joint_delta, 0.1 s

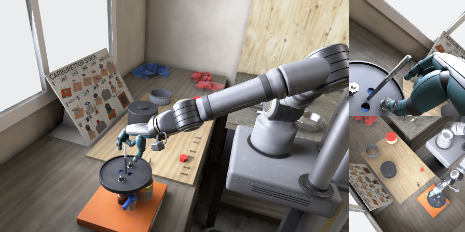R joints -108 45 -71 113 -2 19 73, 450 282 994, 25 7 -97, 94 -25 22, 27, tips 13 13 105, 13 69 105, 5 37 63. Torso joints 586. Base. Camera 209 779 1430, 21 -84 -49, -95 -29 9

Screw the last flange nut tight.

R516451519506486491458486t500509500i500488500m500500500 B500500500
